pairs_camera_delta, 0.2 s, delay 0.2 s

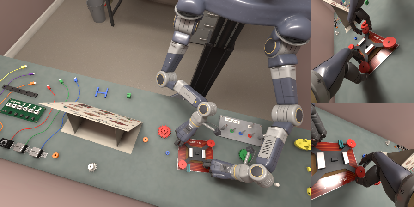R 149 196 891, -4 47 88, -76 56 -33, 42, tips 17 18 124, 24 74 125, 6 74 125, -10 42 56, -22 41 51. L 288 320 832, -3 47 88, 94 31 -13, 41, tips 15 -19 124, 24 -75 125, 7 -75 126, -10 -42 56, -22 -42 51. Base. Camera 921, 3 -47 -88

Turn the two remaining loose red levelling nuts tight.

R: position x=+0 y=-1 z=+0 rotation rx=+1.4 ry=-20.5 rz=-38.9 grip=+4 thumb thumb_x=-1 thumb_y=-1 thumb_z=+0 index index_x=+0 index_y=+2 index_z=+0 middle middle_x=+0 middle_y=+2 middle_z=+0 ring ring_x=+0 ring_y=+0 ring_z=+1 little little_x=+1 little_y=-1 little_z=+0 | L: position x=+0 y=-2 z=+1 rotation rx=+1.4 ry=-20.5 rz=-38.8 grip=+6 thumb thumb_x=+1 thumb_y=+3 thumb_z=+0 index index_x=+0 index_y=-2 index_z=+0 middle middle_x=+0 middle_y=-2 middle_z=+0 ring ring_x=+0 ring_y=+1 ring_z=+1 little little_x=+0 little_y=+0 little_z=+1 | base forward=+0 left=+0 turn_left=+0.0
